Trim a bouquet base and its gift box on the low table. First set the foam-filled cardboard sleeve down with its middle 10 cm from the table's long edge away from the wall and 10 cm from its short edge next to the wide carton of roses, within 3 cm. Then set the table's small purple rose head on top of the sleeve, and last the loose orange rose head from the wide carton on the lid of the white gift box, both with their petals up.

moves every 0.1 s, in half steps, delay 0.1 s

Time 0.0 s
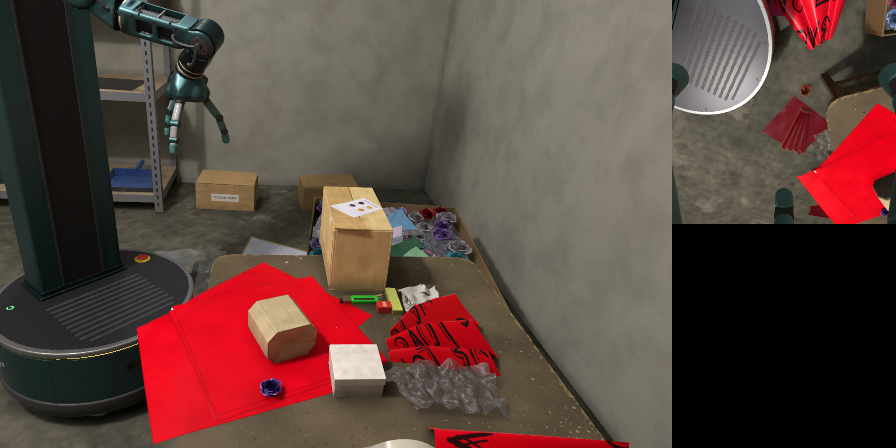C525 R419586535500600500578500437148t500416653i573542653m427542653e371507532

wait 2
R507500498500498497500
R518498497501496493500
R532498493503492487500
R545496491504488483500
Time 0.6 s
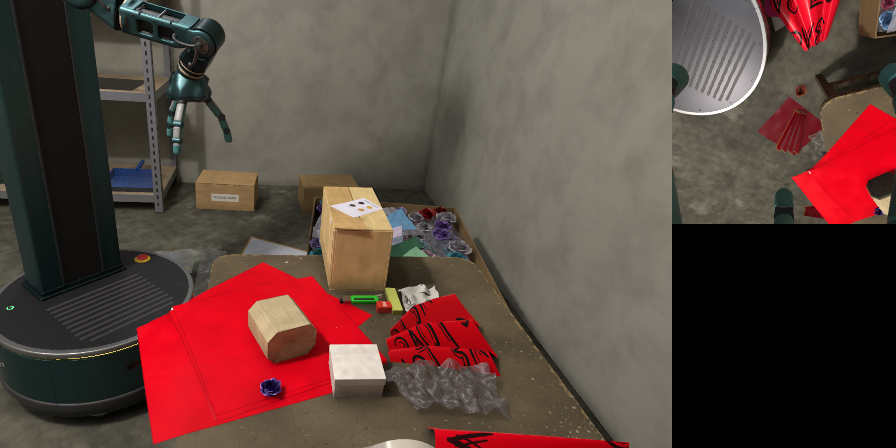C525 R422585535503600500579498439148t500416653i573542653m427542653e371507532

R554494489504484480500
R567490487505480476500
R577484482505476470500
R583480477502472467500
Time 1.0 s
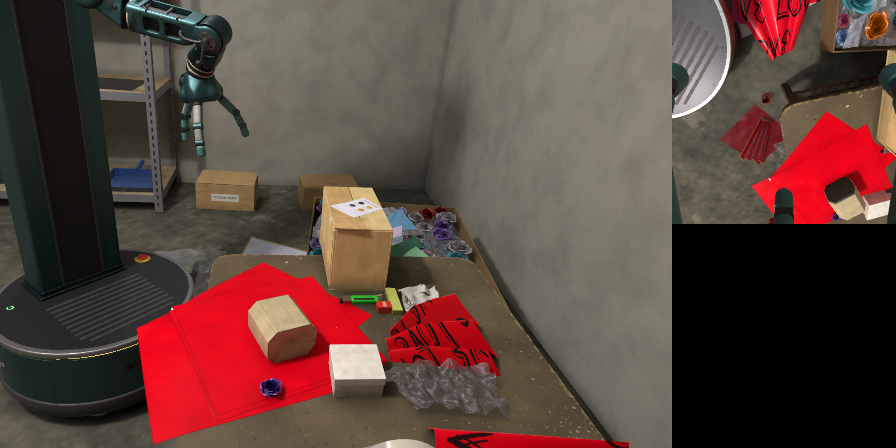C525 R434584533519598506585487449148t500416653i573542653m427542653e376507531

R590474475502468464500
R596468472499462462500
R597462467497458461500
R596456462493454459500
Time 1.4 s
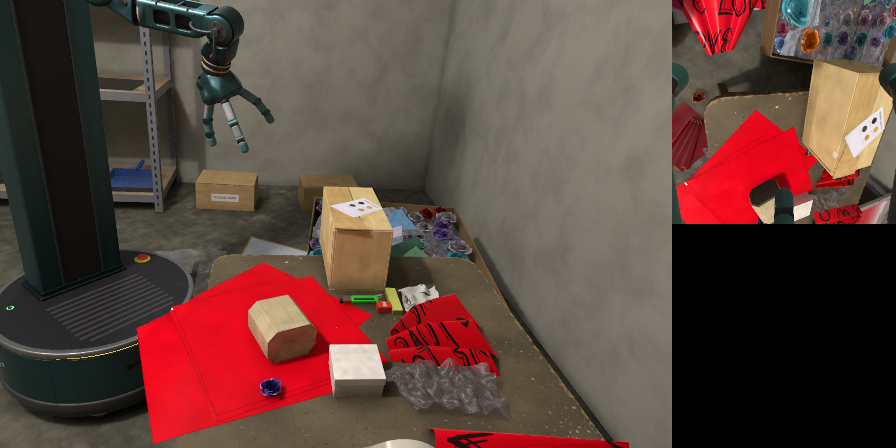C525 R454578527541590514589464471148t500416653i573542653m427542653e382505529

R593452456490450460500
R589446452486448461500
R584442449482444463500
R578440443476442463500
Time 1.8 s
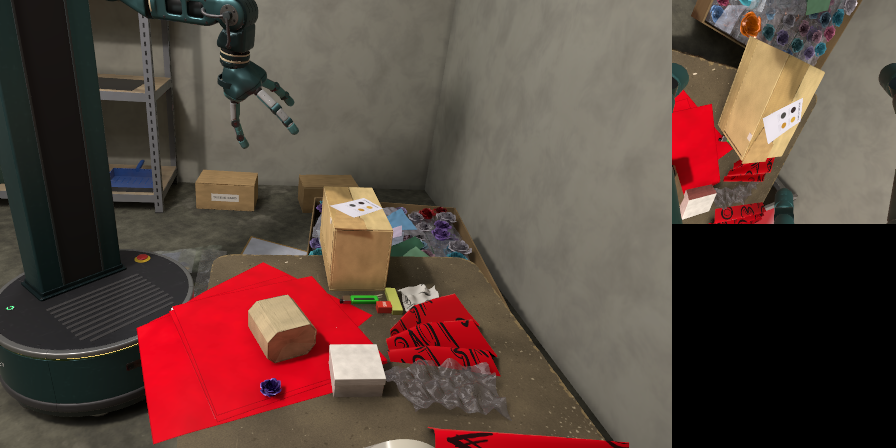C525 R473567518557578525580440505148t500416653i573542653m427542653e391502524

R568440437472438468500
R557440431468438473500
R548442426463438476500
R538446422459438480500
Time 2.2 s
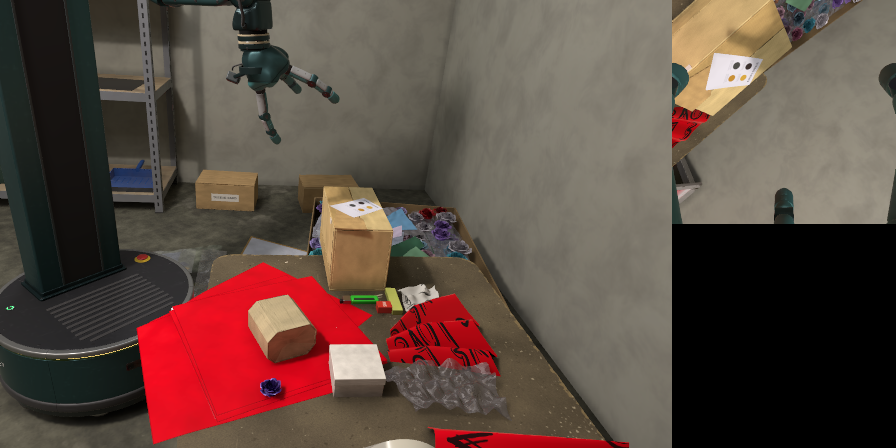C525 R487555505560571537553430548148t500416653i573542653m427542653e400497518

R529446414456440486500
R520448409455442490500
R513450403451444495500
R505452399450448499500
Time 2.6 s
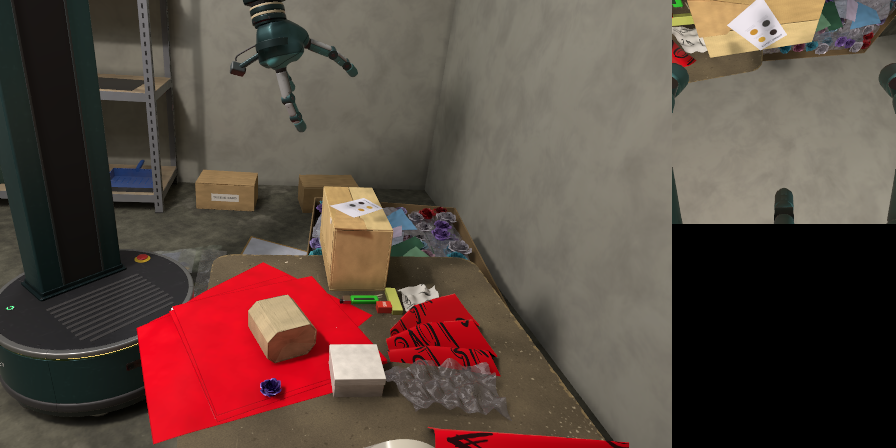C525 R492544487551578538518448583148t500416653i573542653m427542653e407491511

R500452397451452505500
R494452397451454508500
R491452397452458509500
R490452401455464512500
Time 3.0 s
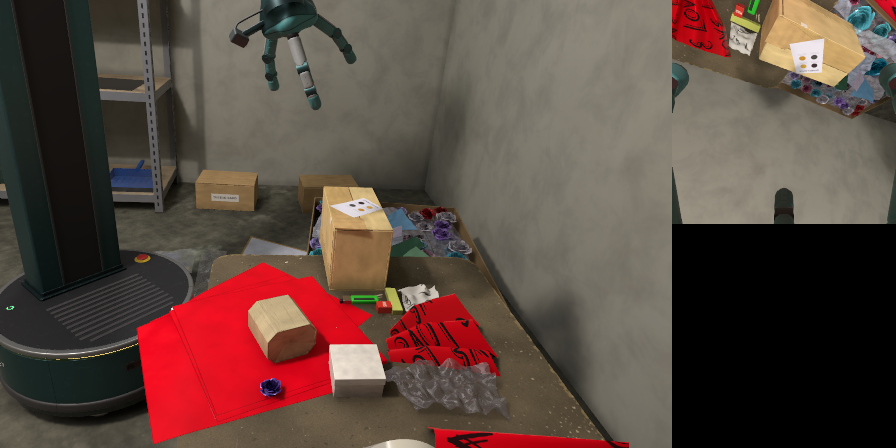C525 R492535465537590524487480597148t500416653i573542653m427542653e412484503

R487452404459468514500
R485454413461472514500
R483458422465478512500
R487462433470482511500
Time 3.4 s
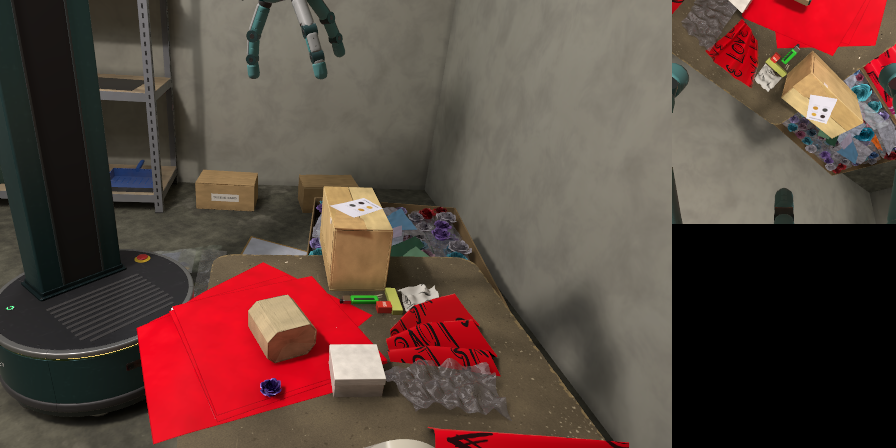C525 R489525446524597504466505594148t500416653i573542653m427542653e414479497

R487466441474484512500
R490472454481488510500
R493480468486492507500
R496488480490496505500
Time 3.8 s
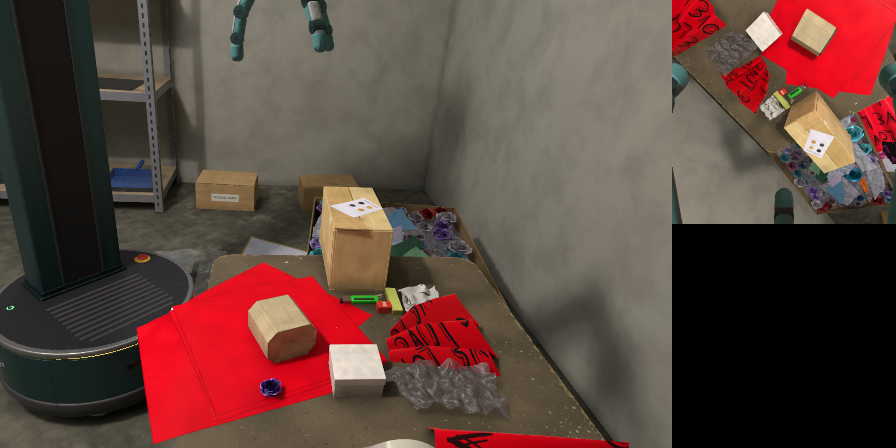C525 R486519434517598490456517588148t500416653i573542653m427542653e415475494

R497494492
R498498499
hold
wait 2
R500502500
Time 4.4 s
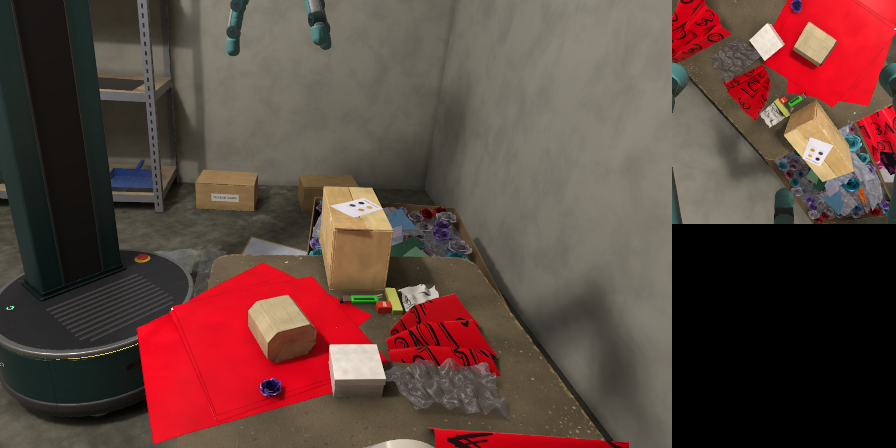C525 R486517432516598487455519587148t500416653i573542653m427542653e416475493

R500506500e500508500
R500514500e500514500
R500520500e500522500
R500526500e500528500
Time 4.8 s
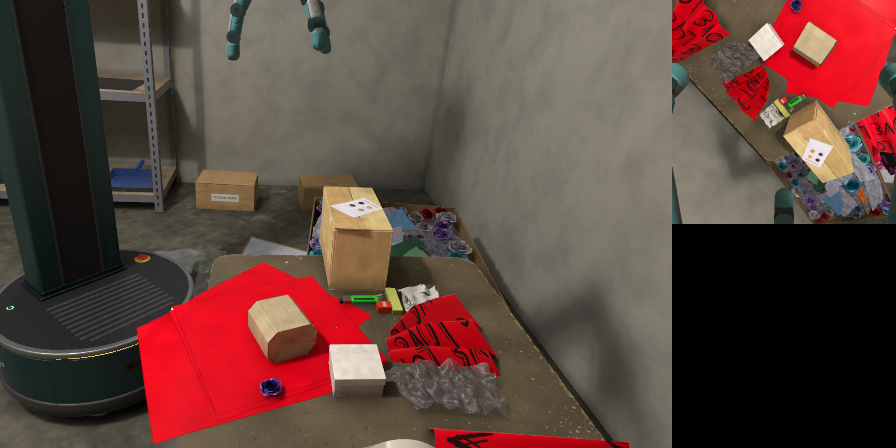C525 R486519432516598487455519587148t500416653i573542653m427542653e416476493

R500534500e500536500
R500540500e500542500
R500546500e500546500
R500550500e499548502
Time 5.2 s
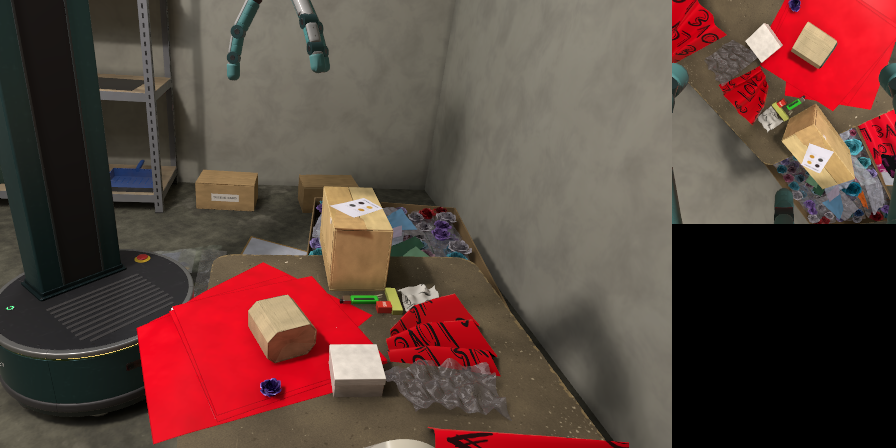C525 R486527432516598487455519587148t500416653i573542653m427542653e416483493

R500556500e499548502
R500556500e499548502
R500550500e499548502
R500546500e499548502
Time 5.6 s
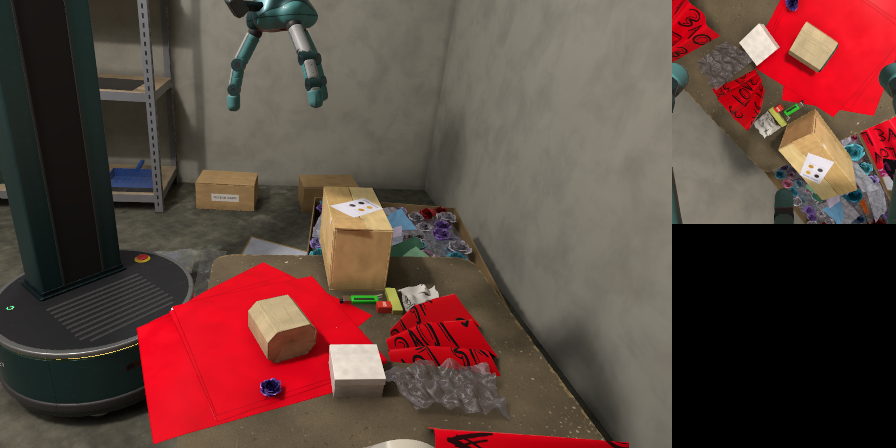C525 R486538432516598487455519587148t500416653i573542653m427542653e415493493

R500544500e500548500
R500548500e500548500
R500548500e500548500
R500548500e500548500
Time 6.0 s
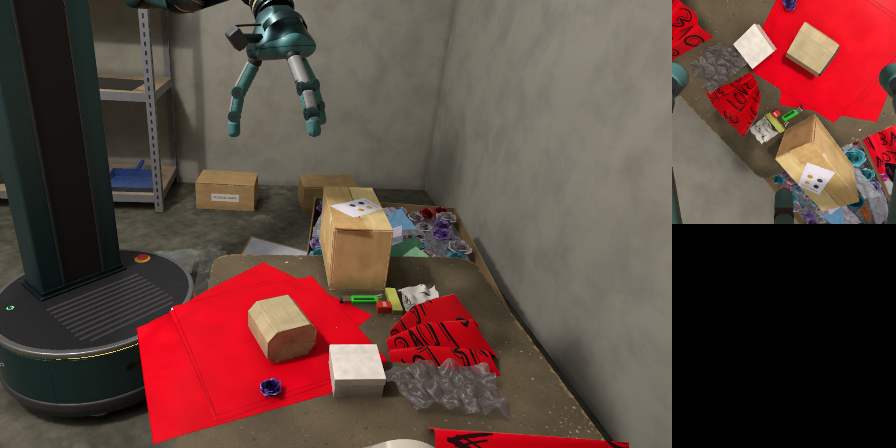C525 R486548432516598487455519587148t500416653i573542653m427542653e415503493

R500546500e500548500
R500548500e500548500
R500548500e500548500
R500550500e500548500
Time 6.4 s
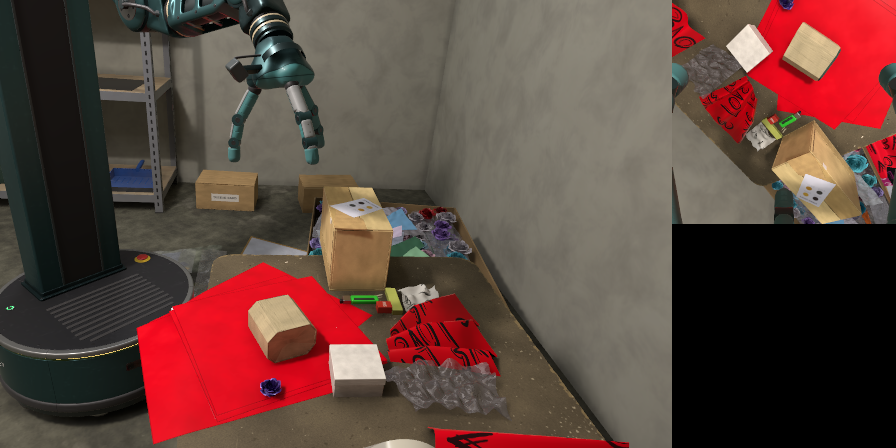C525 R486558432516598487455519587148t500416653i573542653m427542653e415513494

R500544500e500546500
R500546500e500546500
R500544500e500546500
R500546500e500546500
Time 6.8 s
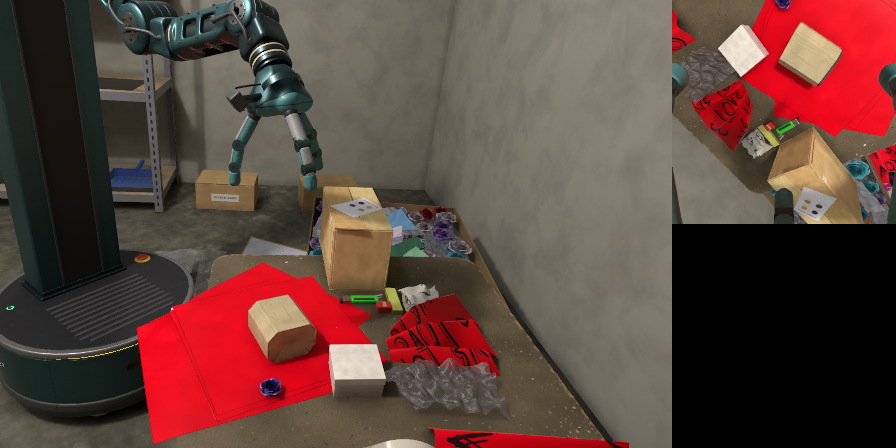C525 R486568432516598487455519587148t500416653i573542653m427542653e415522494

R500544500e500546500
R500546500e500546500
R500544500e500546500
R500546500e500546500
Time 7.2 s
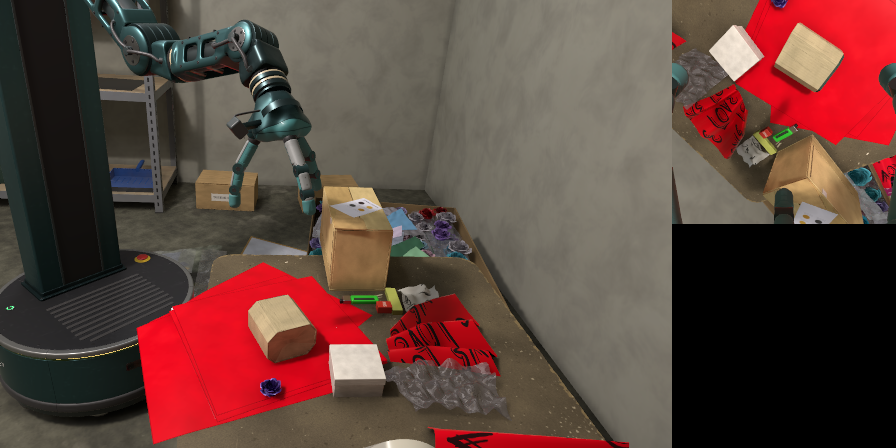C525 R486577432516598487455519587148t500416653i573542653m427542653e415532494

R500546500e500546500
R500548500e500546500
R500546500e499546502
R500546500e500546500
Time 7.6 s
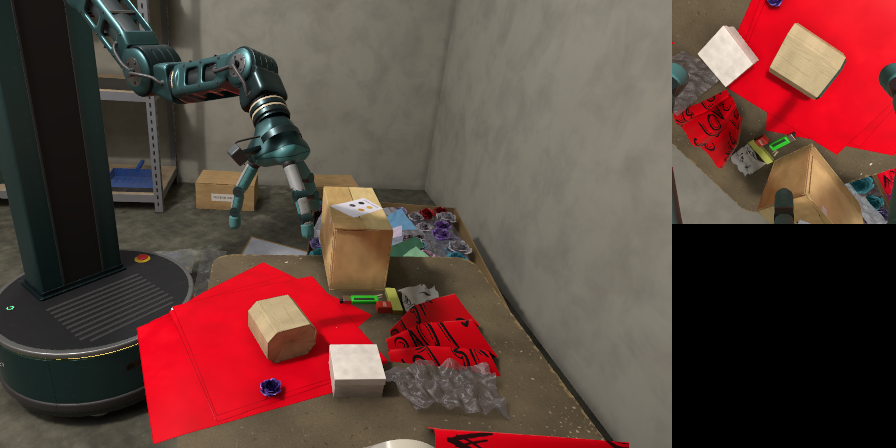C525 R486587432516598487455519587148t500416653i573542653m427542653e415541494

R500544500e500546500
R500546500e500546500
R500544500e500546500
R500546500e499546502
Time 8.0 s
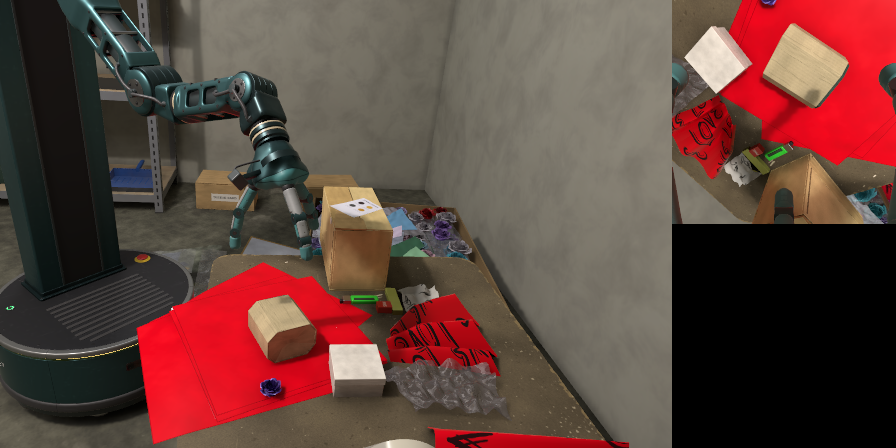C525 R486596432516598487455519587148t500416653i573542653m427542653e415551493

R500544500e500546500
R500546500e500546500
R500546500e500546500
R500546500e499546502
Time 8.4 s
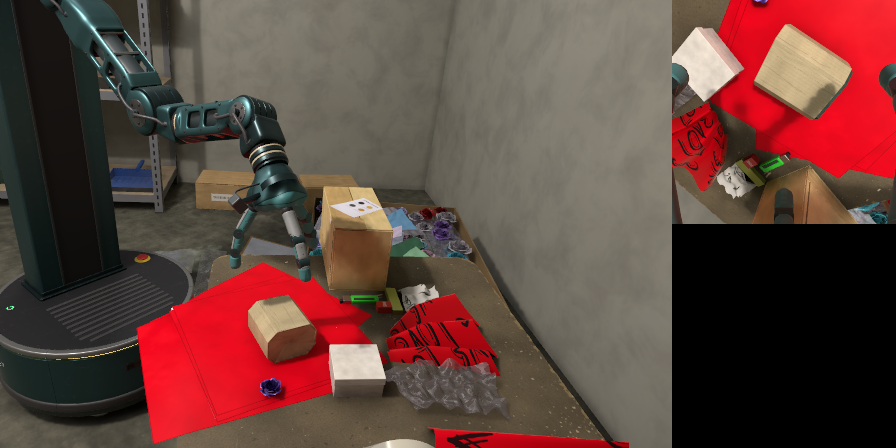C525 R486606432516598487455519587148t500416653i573542653m427542653e415560493

R500544500e500546500
R500538500e500546500
R500530500e500542500
R500524500e500532500
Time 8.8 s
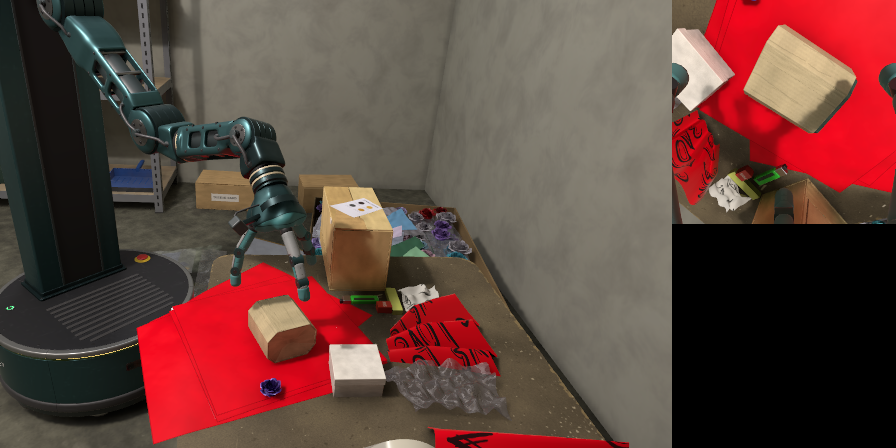C525 R486614432516598487455519587148t500416653i573542653m427542653e416570493

R500518500e500520500
R500512500
hold
hold
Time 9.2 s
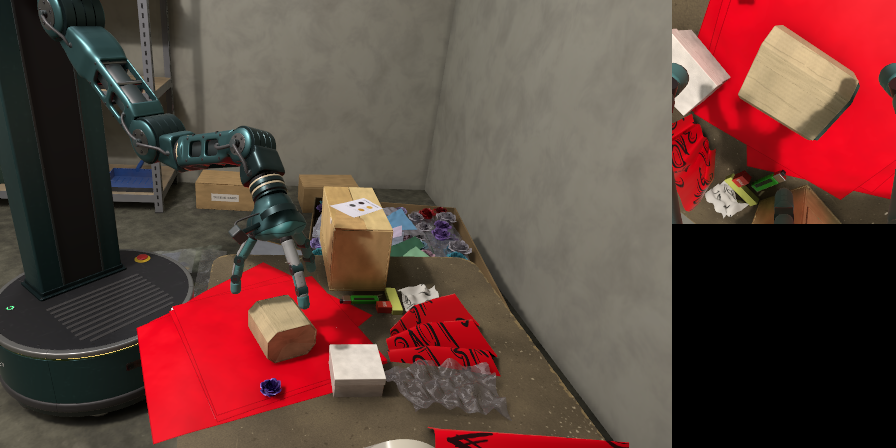C525 R486617432516598487455519587148t500416653i573542653m427542653e416574493

hold
R500518500500498500500t500501500i499500500m501500500
R498536499t500507500i494497500m506497500
R497550497t500512500i490494500m510494500
R498554496t500509500i495497500m505497500
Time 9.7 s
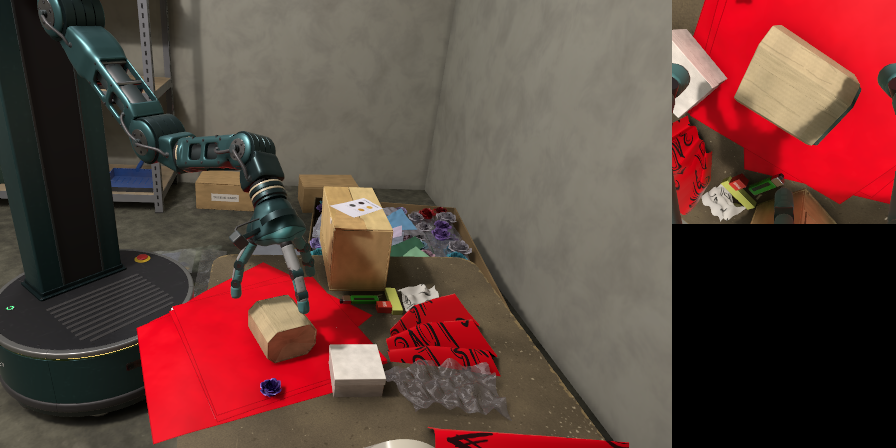C525 R486621432516598487454519587147t500418653i571541653m429541653e415575493

R500558497t500505501i493496502m507496502
R500556497t500496500i499500500m501500500
R500548497t500499499i498499499m502499499
R500536497t500502499
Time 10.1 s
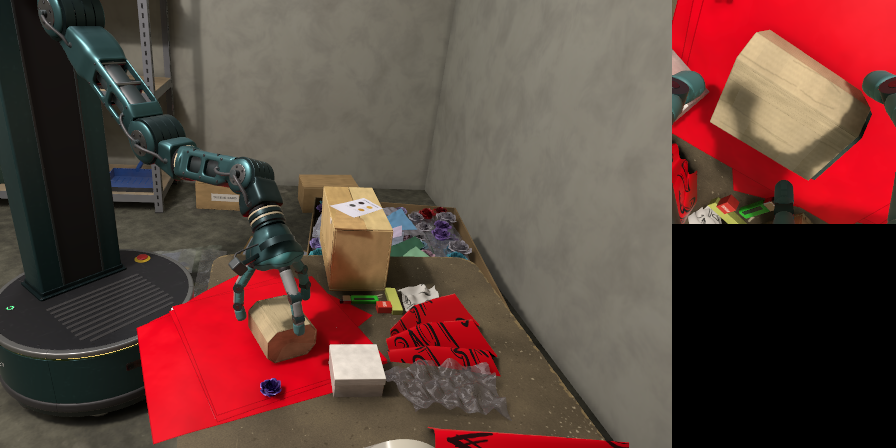C525 R485632431516598487454519587129t500426653i562536654m438536654e415575493

R500520500t500504500i497498500m503498500
Rt500514502i483490502m517490502
Rt500501500i501500500m499500500
Ri504502499m496502499
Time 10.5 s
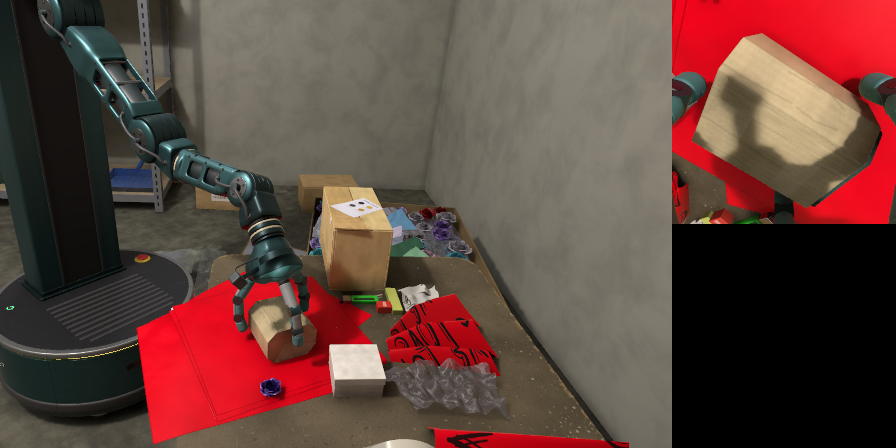C525 R485637431516598487454519587118t500431653i558533653m442533653e415574493

Ri509505498m491505498
Rt500499499i502501499m498501499
Rt500506500i497498500m503498500
Rt500509500
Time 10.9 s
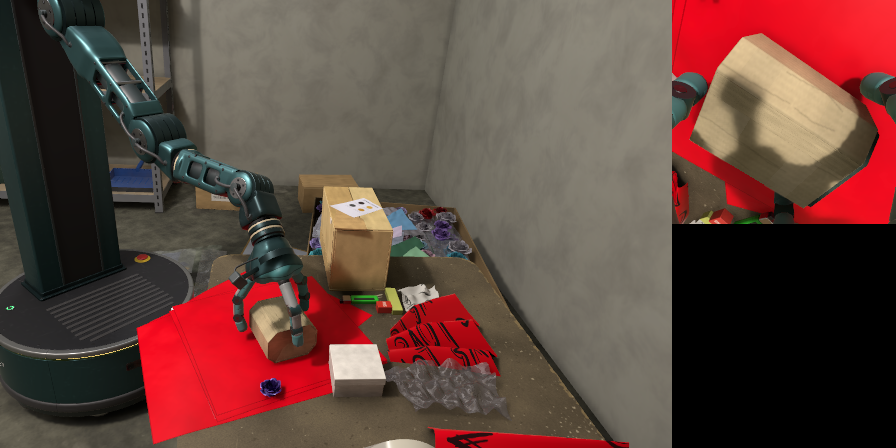C525 R485637431516598487454519587125t500429652i561535652m439535652e415574493

Rt500506500i496498500m504498500
Rt500502500i496498500m504498500
Ri496498500m504498500
Ri496498500m504498500
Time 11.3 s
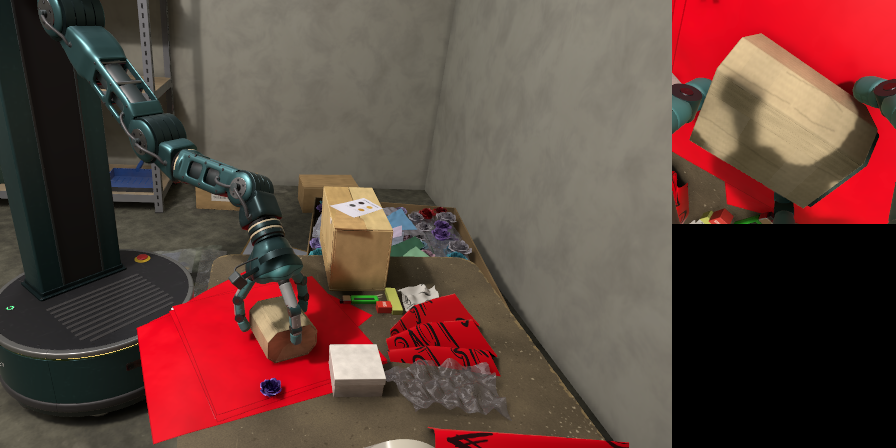C525 R485637431516598487454519587112t500437653i556532653m444532653e415574493

Rt500502500i496498500m504498500
Rt500503500i496498500m504498500
Rt500499500i499499500m501499500
Rt500503500i494497500m506497500
Rt500507500i490494500m510494500
Rt500510500i487493500m513493500
R500488500
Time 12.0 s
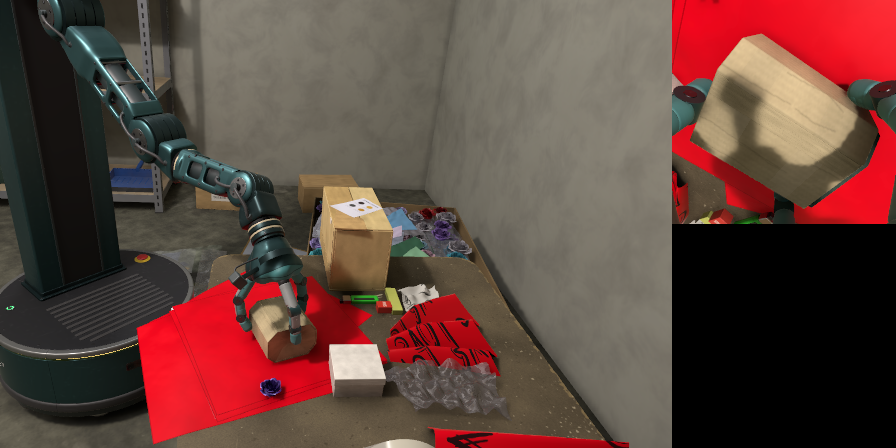C525 R485637431516598487454519587106t500438652i553530652m447530652e415574493

R500472500t500507501
R500458500i488493500m512493500
R500452500500498500500
R500464500
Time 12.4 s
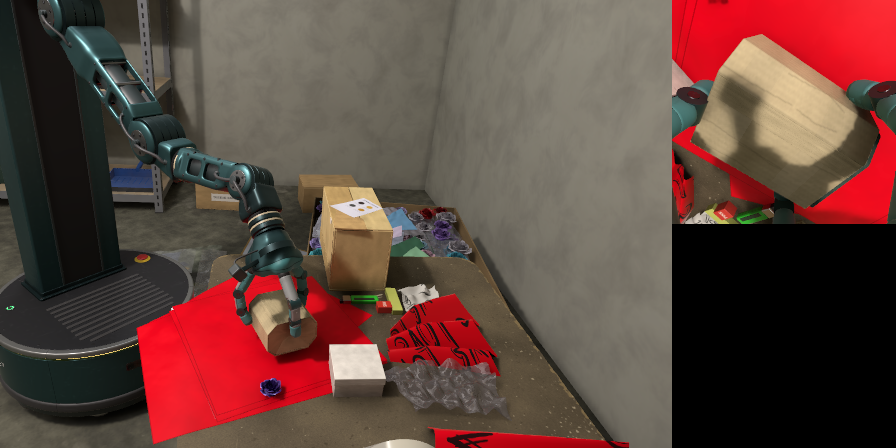C525 R485632431516598487454519587104t500439653i552530652m448530652e415575493

R500484500
hold
hold
R491498519
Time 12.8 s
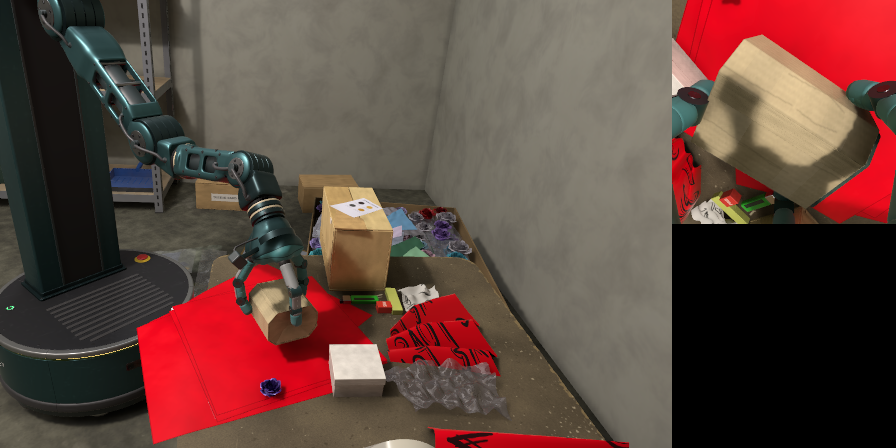C525 R485628431516598487453519586104t500440653i552530652m448530652e415575493

R482498542
R472500569
R466500585
R462500596
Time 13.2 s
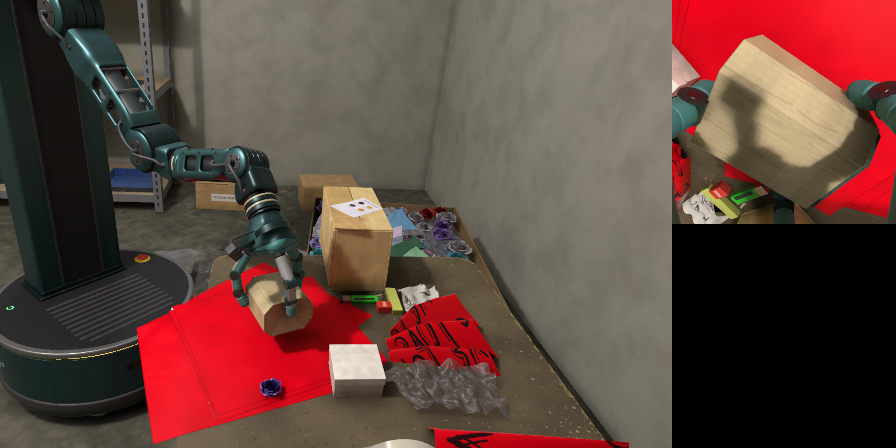C525 R482627439517598487453519586104t500440653i552530652m448530652e411583499

R460500601
R459500602
R459500602
R460500601
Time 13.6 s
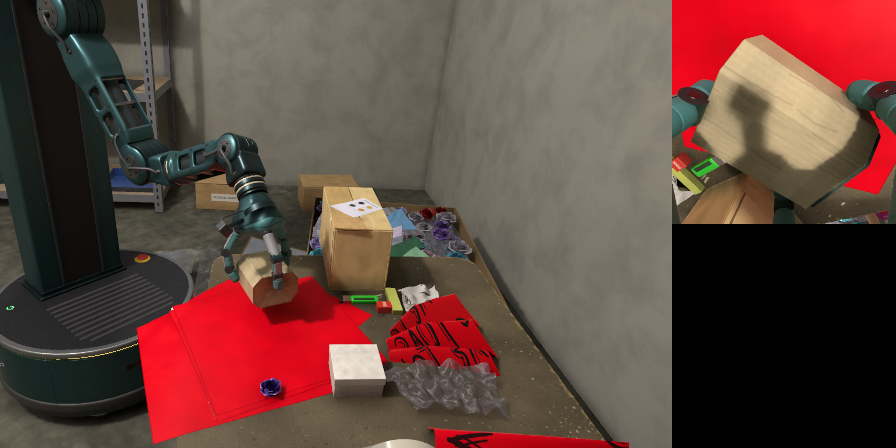C525 R474627459517598487453520586104t500440653i552530652m448530652e401595512

R460502598
R465510586
R471518573
R482530548
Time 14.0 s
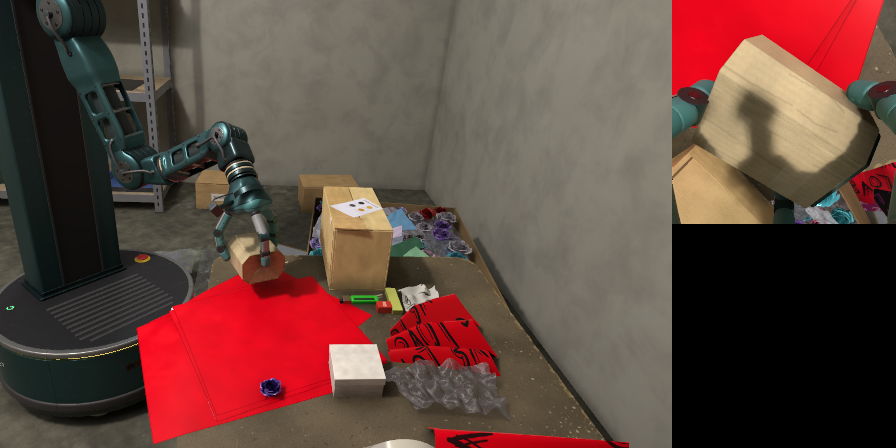C525 R466628479517598487453520586104t500440653i552530652m448530652e391601522

R489540528
R494542513
R498536506
R500522500i488494500m512494500
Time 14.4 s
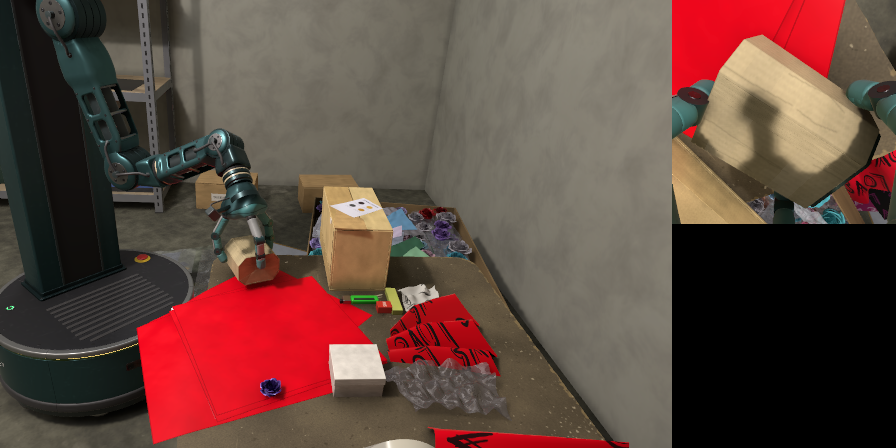C525 R463635486516598487453519586104t500440653i552530652m448530652e386604526

Ri487494500m512494500
R500500500i487494500m513494500
Ri487494500m513494500
Rt500505500i491496500m509496500
Rt500502500i497499500m503499500
Rt500499500i501500500m499500500
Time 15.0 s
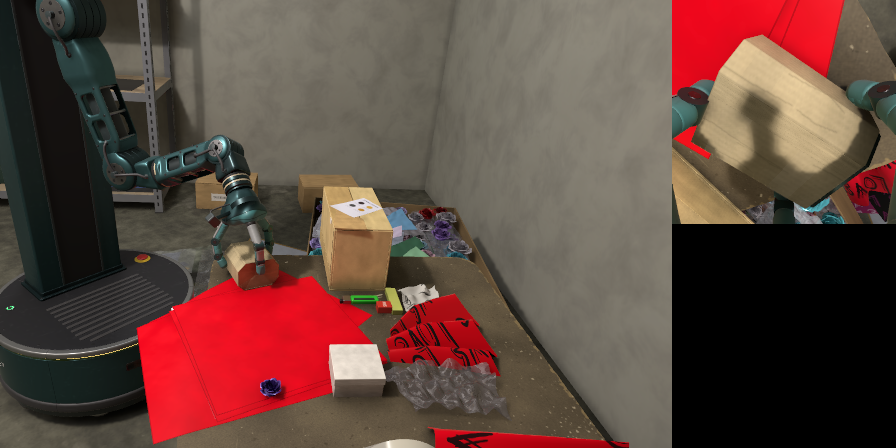C525 R463637486516598487453519586105t500439653i553530652m447530652e385604526

Rt500499500i501501500m499501500
Rt500498500i501501500m499501500
Rt500498500i502501500m498501500
Rt500494500i505503500m495503500
Rt500494500m495503500
Rt500496500
hold
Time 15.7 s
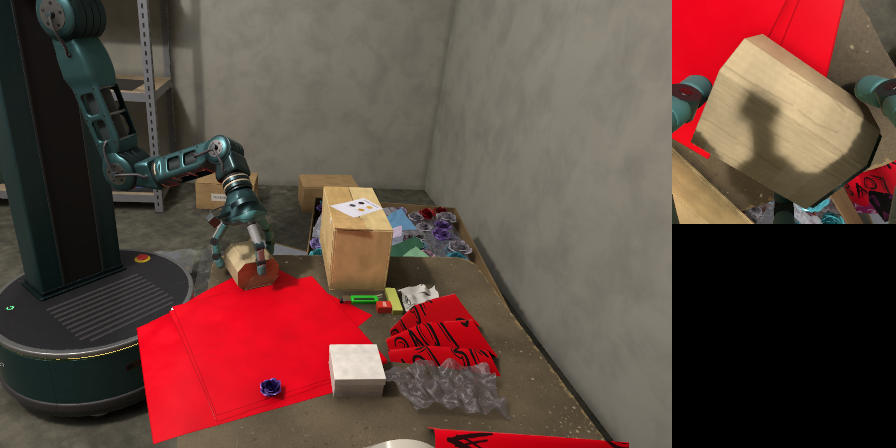C525 R463638486516598487453519586118t500432653i558534652m442534652e385604526

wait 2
R500496500
R500478500
R500454500
R503430500
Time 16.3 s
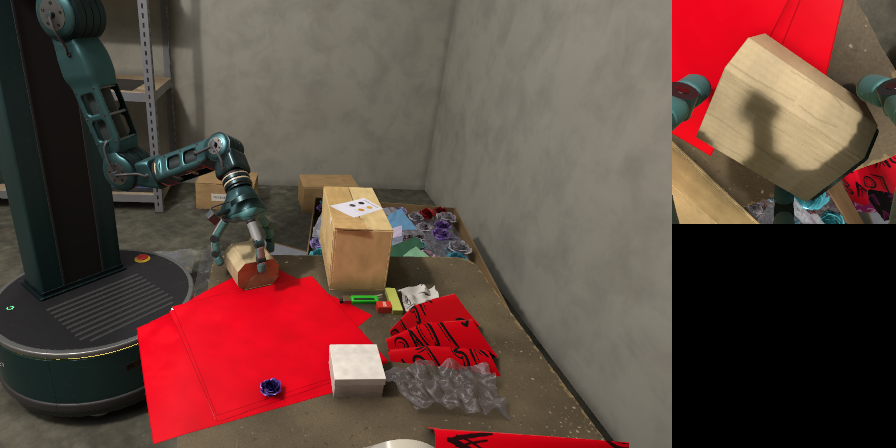C525 R463635486516598487453519586119t500432653i559534652m441534652e385604526

R503420500
R502446501
R499478502
hold
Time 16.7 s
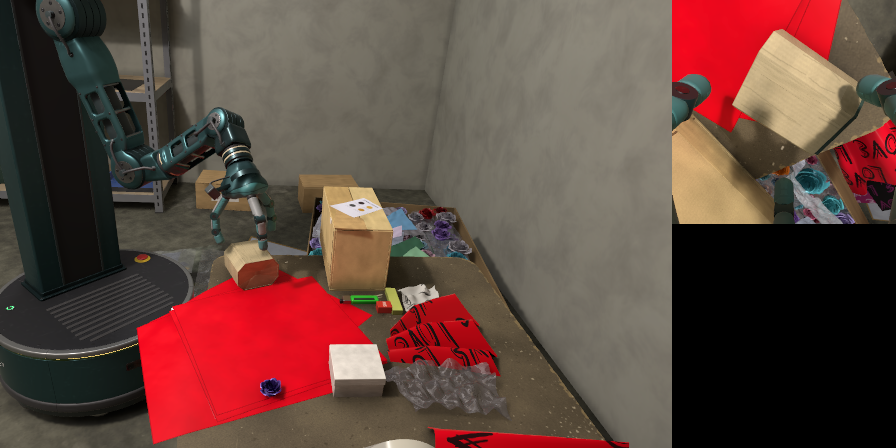C525 R463622486516598487453519586119t500432653i559534652m441534652e391602525

hold
R506490481t500504500i497498500m503499500
R510478461497500500500t500510500i493496500m507496500
R515466439496502499500t500512500i489494500m511494500
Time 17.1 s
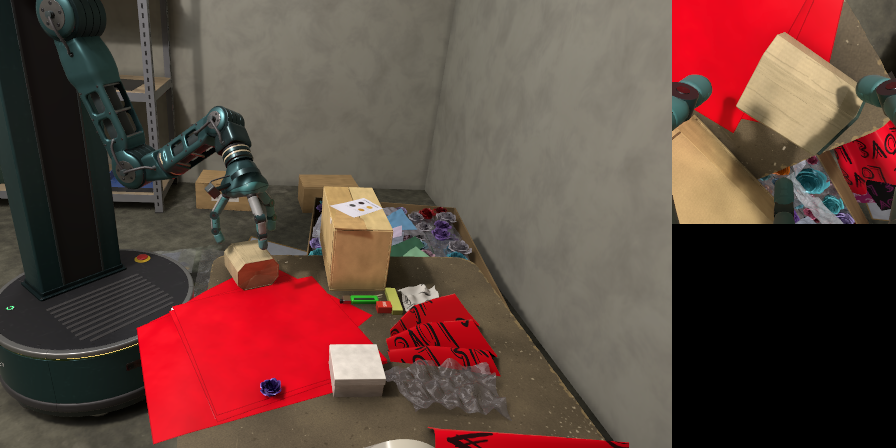C525 R464621484516598487453519586116t500434653i557533652m442533652e391602524

R519458426493502499500t500509500i489494500m511494500
R522450416493500499500t500505500i489494500m511494500
R525448413493500499500t500503500i489494500m511494500
R523448412493500499500t500504500i490494500m510494500
